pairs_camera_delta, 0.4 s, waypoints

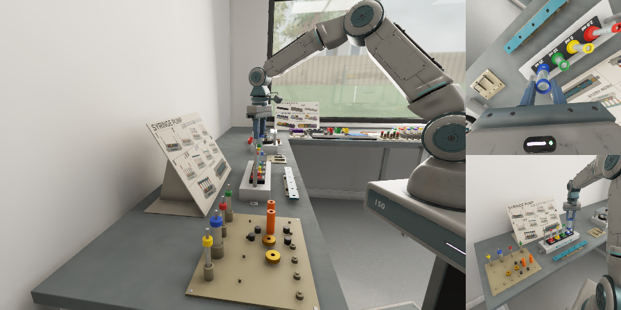R 108 -80 903, 2 96 26, -68 21 -71, 30. Camera 338, -1 -96 -26

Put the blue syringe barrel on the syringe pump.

position x=+0 y=+7 z=+1 grip=-30
